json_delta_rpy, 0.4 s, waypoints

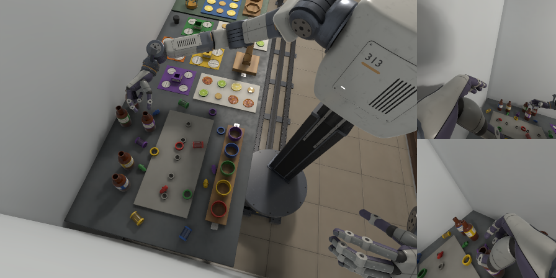R 437 -562 132, 45 75 -49, 86 -52 0, 19, tips 15 23 124, 15 71 125, 6 44 74, -10 40 66, -21 39 60. L 425 113 414, -9 -85 -52, -85 34 -41, 96, tips 15 11 123, 21 -104 125, 4 -104 125, -13 -105 122, -28 -103 103. Base. Camera 662 -72 860, -37 -27 -89, -67 74 5

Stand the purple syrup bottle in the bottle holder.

{"right": {"position": {"x": -0.2, "y": 0.9, "z": -3.8}, "rotation": {"roll": -0.3, "pitch": 0.1, "yaw": -0.1}, "thumb": {"thumb_x": 0.1, "thumb_y": 0.0, "thumb_z": 0.0}, "index": {"index_x": -0.2, "index_y": 0.2, "index_z": 0.0}, "middle": {"middle_x": -0.1, "middle_y": 0.0, "middle_z": 0.1}, "ring": {"ring_x": -0.1, "ring_y": 0.8, "ring_z": -0.8}, "little": {"little_x": 0.0, "little_y": 0.0, "little_z": 0.5}}, "left": {"position": {"x": -0.2, "y": -0.3, "z": 0.1}, "thumb": {"thumb_x": 0.1, "thumb_y": 0.5, "thumb_z": 0.1}, "index": {"index_x": 0.0, "index_y": 0.3, "index_z": -0.4}, "middle": {"middle_x": 0.0, "middle_y": -0.2, "middle_z": 0.0}, "little": {"little_x": 0.0, "little_y": -0.2, "little_z": 0.3}}}
